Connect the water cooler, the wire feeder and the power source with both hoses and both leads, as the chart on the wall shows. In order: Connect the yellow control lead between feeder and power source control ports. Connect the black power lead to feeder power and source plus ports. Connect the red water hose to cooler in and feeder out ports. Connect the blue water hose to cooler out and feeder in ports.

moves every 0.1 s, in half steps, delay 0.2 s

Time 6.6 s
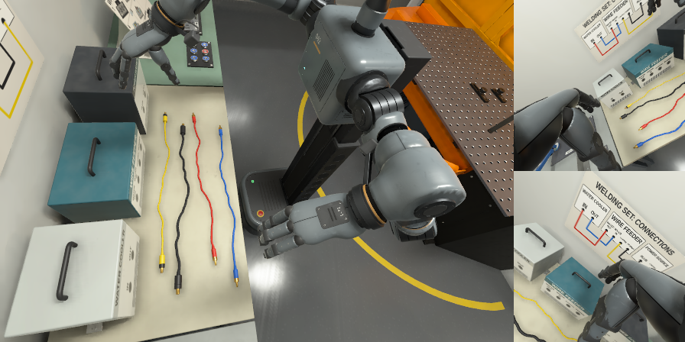C559 R451607356500600500404500472096t517487622i529606624m506607625r482607621e487582450 L539607277501600501596499528096t517513622i529394623m506393625r482393621e620625296

L501498503 B508501539
R499498506 B506500525
L498498506 B503500511
R497500507 L494498504
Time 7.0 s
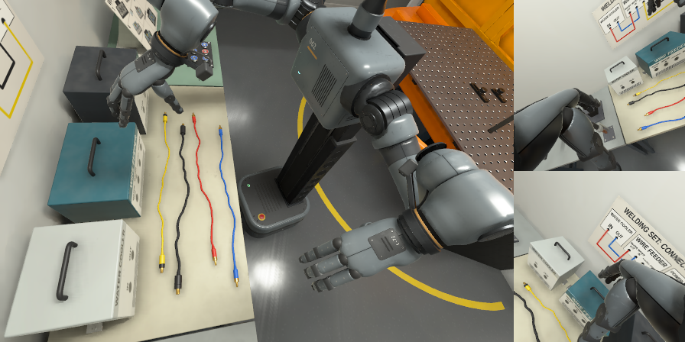C559 R457607337500600500408500460096t517487622i529606624m506607625r482607621e481582435 L554607269500600501592499539096t517513622i529394623m506393625r482393621e631625299

hold
hold
hold
hold
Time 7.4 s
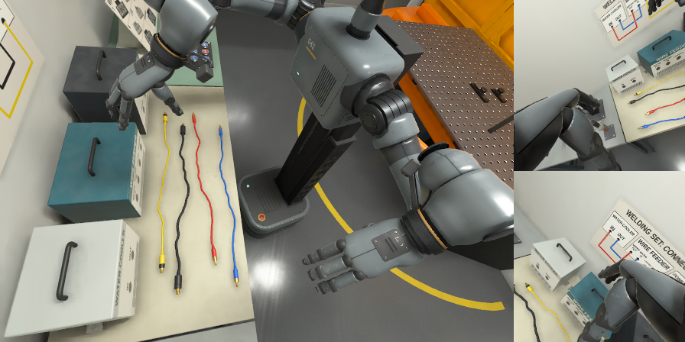C559 R456607338500600500409500460096t517487622i529606624m506607625r482607621e480583435 L553607270501600501592499540096t517513622i529394623m506393625r482393621e631625298

hold
hold
hold
R499502502 L499502502
